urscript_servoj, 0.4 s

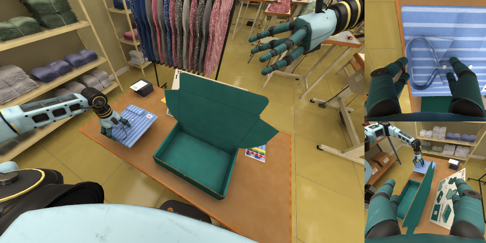R joints 89 37 -53 70 127 -92 41, 524 -99 497, -10 84 -53, 99 10 -2, 112, tips 19 -66 131, 19 66 131, -19 66 131, -19 -66 131. L joints 51 89 -68 110 -97 74 8, 383 426 118, 0 0 -100, 97 -25 0, 80, tips 19 55 134, 19 -41 132, -19 -41 132, -19 55 134. Torso joints 750. Base. Head 14 52. Camera 127 20 644, 60 15 -79, 25 -97 0
servoj([1.5565, 0.6485, -0.9253, 1.2237, 2.2190, -1.6042, 0.7078]) # right
rq_move(0) # right
set_thumb([0.019, -0.066, 0.131]) # right
set_index([0.019, 0.066, 0.131]) # right
set_middle([-0.019, 0.066, 0.131]) # right
set_ring([-0.019, -0.066, 0.131]) # right
servoj([0.8849, 1.5524, -1.1872, 1.9268, -1.6914, 1.2946, 0.1369]) # left
rq_move(72) # left
set_thumb([0.019, 0.055, 0.134]) # left
set_index([0.019, -0.041, 0.132]) # left
set_middle([-0.019, -0.041, 0.132]) # left
set_ring([-0.019, 0.055, 0.134]) # left
set_torso([0.750])
set_base([0.000, 0.000, 0.0000])
set_head([0.2510, 0.9020])

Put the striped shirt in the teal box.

servoj([1.5557, 0.6504, -0.9247, 1.2266, 2.2196, -1.6036, 0.7085]) # right
servoj([0.8848, 1.5921, -1.1857, 1.9657, -1.6838, 1.2743, 0.0978]) # left
rq_move(112) # left
set_thumb([0.019, 0.046, 0.135]) # left
set_index([0.019, -0.024, 0.131]) # left
set_middle([-0.019, -0.024, 0.131]) # left
set_ring([-0.019, 0.037, 0.137]) # left
set_base([0.000, 0.000, 0.0004])
